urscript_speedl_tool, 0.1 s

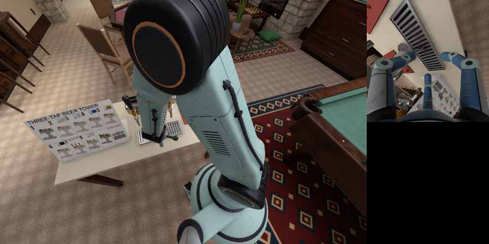R -137 640 307, -12 92 38, -69 20 -70, 60, tips 0 -38 146, 33 19 147, -33 19 147. Base. Camera 788, 0 85 53, 100 0 0

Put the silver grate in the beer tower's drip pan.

speedl(in_tool([0.013, 0.009, -0.125, -0.03, 0.03, 0.02]), a=5)
rq_move(148)
set_thumb([0.000, 0.000, 0.000])
set_index([0.000, 0.000, 0.000])
set_middle([0.000, 0.000, 0.000])
set_base([0.000, 0.000, 0.00])
